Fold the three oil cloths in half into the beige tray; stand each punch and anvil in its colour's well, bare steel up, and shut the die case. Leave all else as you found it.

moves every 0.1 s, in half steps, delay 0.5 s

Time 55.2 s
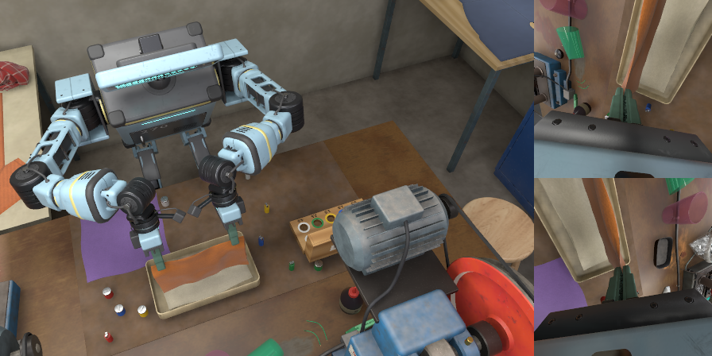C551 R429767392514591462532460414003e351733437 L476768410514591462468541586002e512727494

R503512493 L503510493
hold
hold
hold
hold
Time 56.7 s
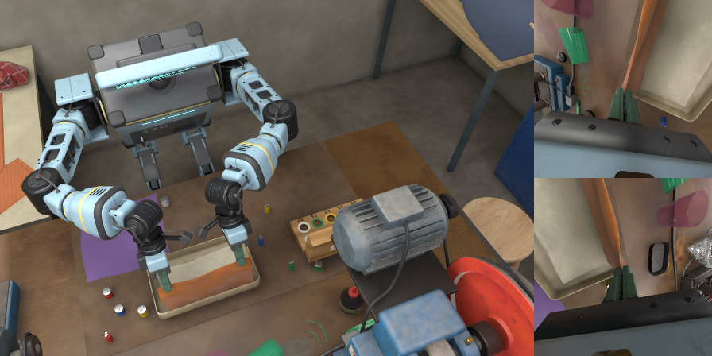C551 R432776384515591461532458415003e355738437 L479776402515591460468542585002e509732491

R491512518 L494512517
R493512519 L494512517
R494514517 L494514517
R494514517 L495514519
R493512519 L493514519
R491512518 L494512517
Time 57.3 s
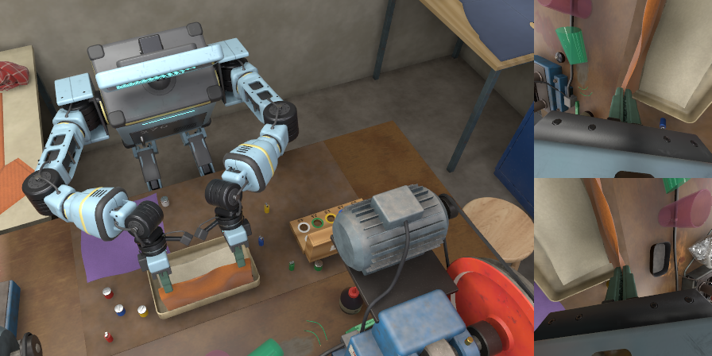C551 R432778385515591460532458415003e354739437 L479778403515591460468542585002e510733491

R492514516e489500500 L494514517
R494514515e487500501 L494514517
R494514515e489502500 L494514515
R494516517 L494516515
R494514517 L494514515e507496505
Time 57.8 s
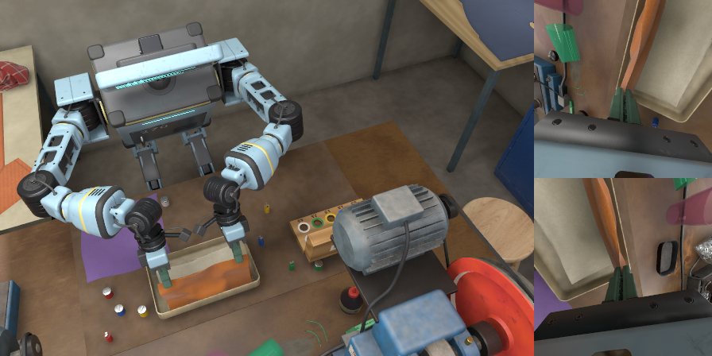C551 R430781389515591460532458415003e351741437 L477782407515591460468542585002e513734493

R494514517 L494514517e507496505
R494514517 L494514517
R494516515 L494518517
R494516515 L494516515
R494516515 L496514516
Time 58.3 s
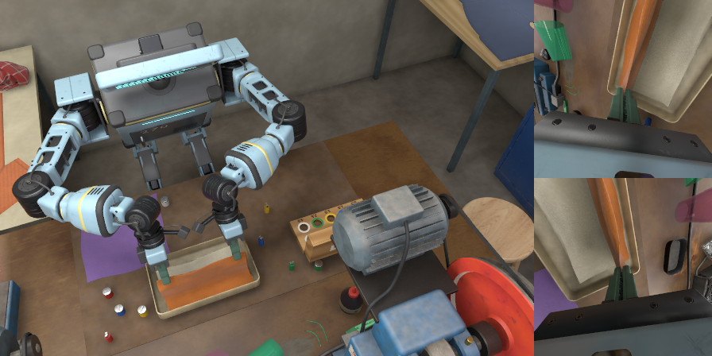C551 R428785394515591460532458415003e347742437 L475786412514591460468542585002e516735494

R494514515 L496514516
R494516515 L494516515
R494516515 L492516514
R494516517 L492516514
R494516515 L494516515501500498500
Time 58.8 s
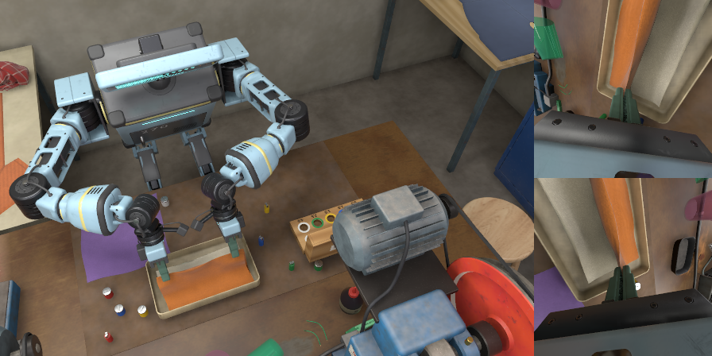C551 R427789398515591461532458415003e344743437 L474790416514591460468542585002e518736495

R494516515 L496518516
R494516515 L497516514
R494516515 L495516513
R495516513 L495516513
R495516513 L494518515
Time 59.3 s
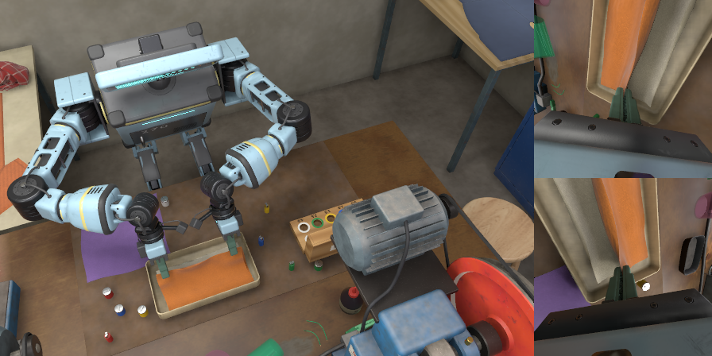C551 R425793403515591460532458415003e342746437 L472794420514591460468542585002e519738496

R495516513 L495516513
R495514513 L496514511
R496510509 L496510509
R498508506 L498508506
R499506504 L499504504
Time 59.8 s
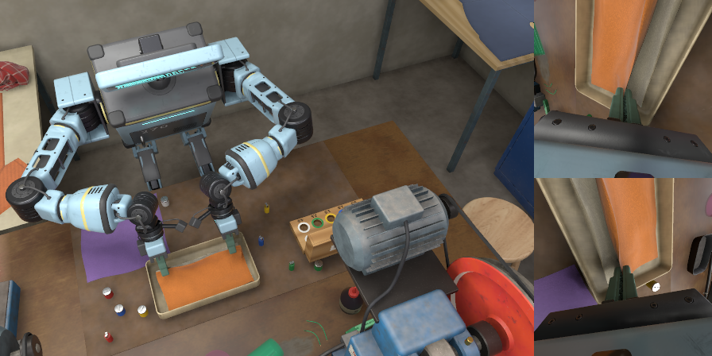C551 R424797406515591460532458415003e340748437 L471798424515591461468542585002e520739496

hold
hold
hold
R500498500500500500515 L500500500500500500516
hold
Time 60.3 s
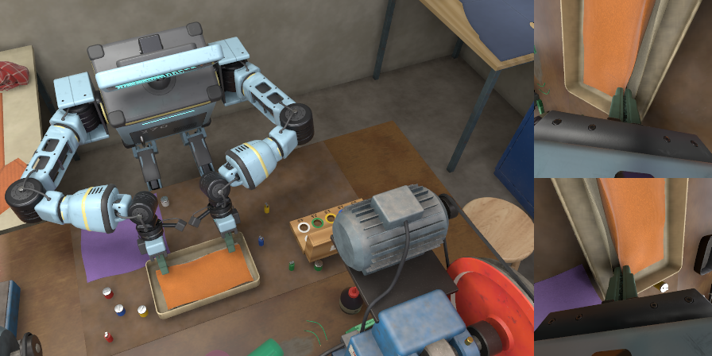C551 R423800409515591460532458415003e339749438 L470801427515591461468542585002e521741497

R500500500
hold
hold
hold
R499492504 L499492504
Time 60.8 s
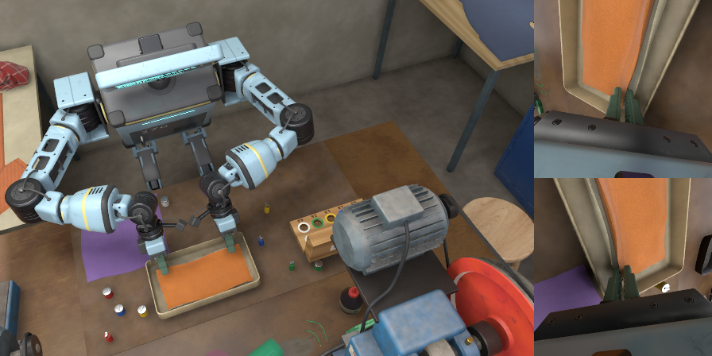C551 R423800409515591460532458415018e339749438 L470801427515591461468542585018e521741497

R496484509 L497482507
R495474513 L495474513e504478506
R492468514 L494468515
R494464515 L494466517
R494466515 L494466517
R494468515e493480502 L494468515
R495470513e493480502 L494472511
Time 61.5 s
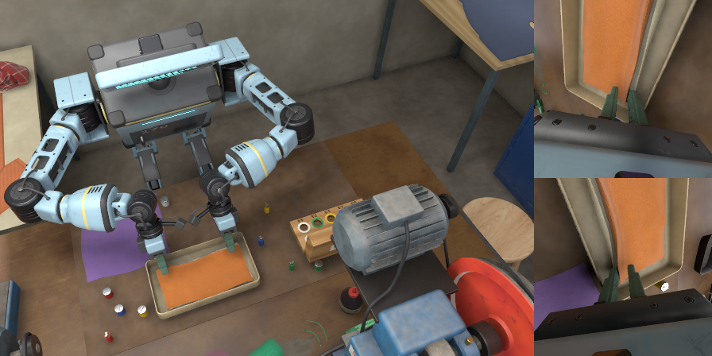C551 R422798411515591461532458415018e338748438 L469799428515591461468542585018e522739497

R496476509e497484501 L496478509
R498486506 L497484507
R499492504
hold
L500500500
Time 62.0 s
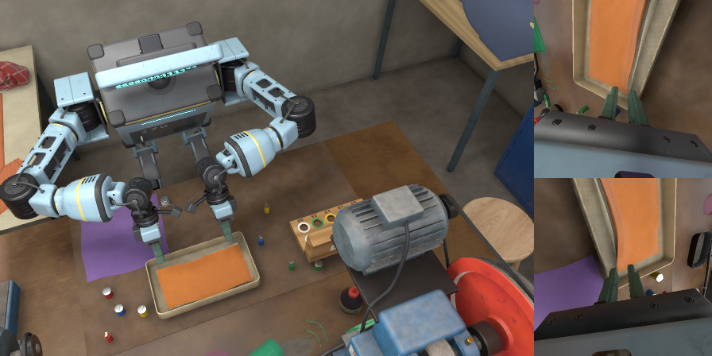C551 R421789415515591460532458415018e336743438 L468790432515591461468542585018e522734499

hold
R498502499500500500532 L497500501500500500532
R483502506504500501500 L481502506504500501500
R461502513507500503500 L462502511507500503500
R439502520511500504500 L440502518511500504500
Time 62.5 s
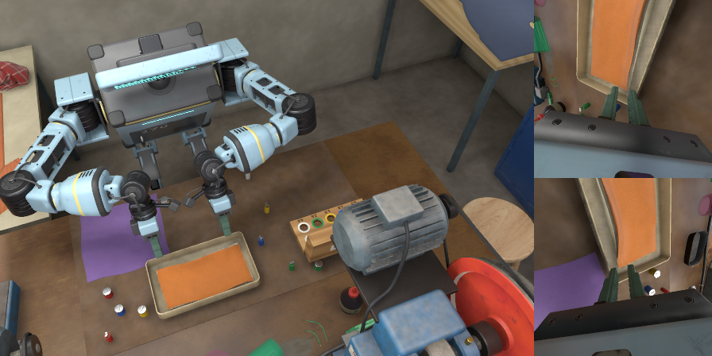C551 R420786416515591460532458415018e336742438 L467787433515591461468542585018e522733499

R424502525515500506500 L424502525515500506500
R418502529517500506500 L419504527515500506500e449494470
R418504529517500506500 L419504527515500506500
R419504527517500506500 L419502527517500506500
R417502527517500506500 L419504527517500506500
R417502528517500506500 L417504527517500506500
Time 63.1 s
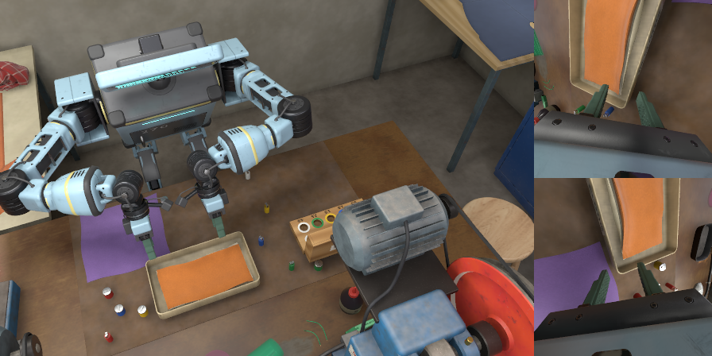C551 R411787419513593466533464413050e326742441 L458788436513593466467536587050e515733494

R418502529517500506500e440496541 L417504527517500506500
R419502527517500506500 L420502525514500508500
R419500527517500506500 L422502526514500508500e440502484
R424500525514500508500 L424502525515500506500
R434502522512500507500 L434502522513500505500
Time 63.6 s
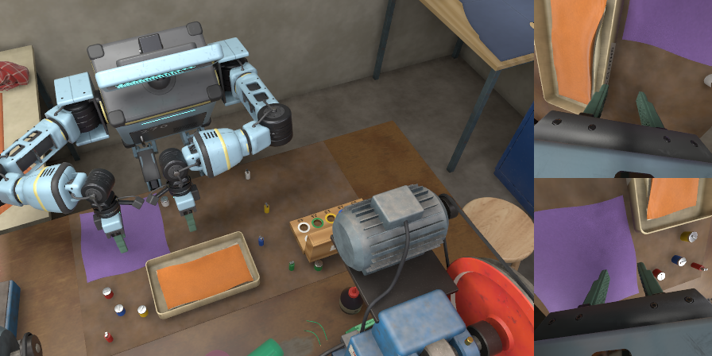C551 R391788426508597479534478409050e311743448 L438788443508598479466522591050e503733488

R449502517511500504500 L449502517511500504500
R463500512509500504500 L463502512507500503500
R480500507 L481500506
L495500502
hold
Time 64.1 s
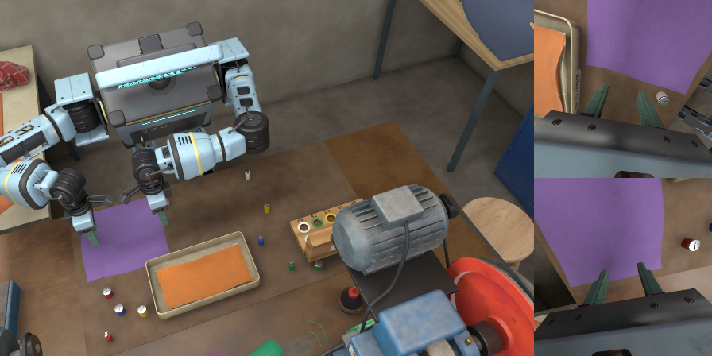C551 R369788434503600494535493407050e296743460 L417789450502600494465507593050e487735483

hold
hold
hold
R500508500 L500508500
R500518500 L500518500
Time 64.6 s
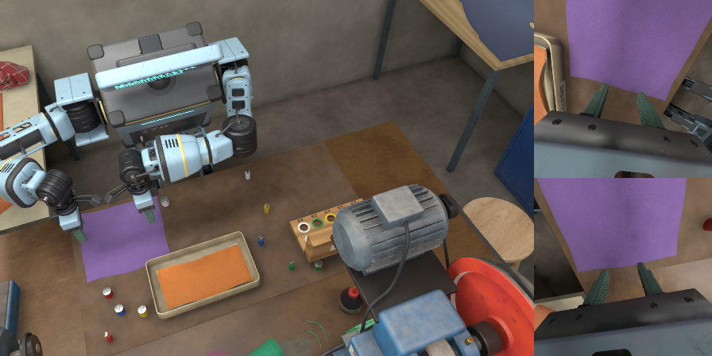C551 R361788437500600500535500406050e291744465 L408789453500600500465500594050e480737482

R500528500 L500528500
R500534500 L500532500
R500536500 L500534500
R500536500 L500536500
R500534500 L500536500
R500534500 L500536500e500512500
